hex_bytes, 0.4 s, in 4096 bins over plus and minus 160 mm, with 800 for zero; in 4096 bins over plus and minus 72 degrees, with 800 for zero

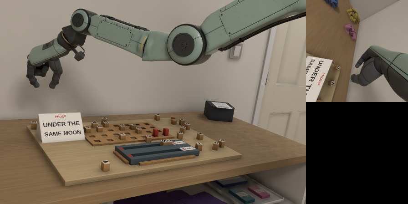R -336 220 1065, -8 88 46, -98 1 -19, 16, tips 19 32 149, 20 81 150, 8 53 89, -13 49 80. Camera 398, 3 22 98, 99 -12 0

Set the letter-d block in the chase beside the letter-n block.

77B93C7EC7C47D378DDE2800800800800800800800800800800800800
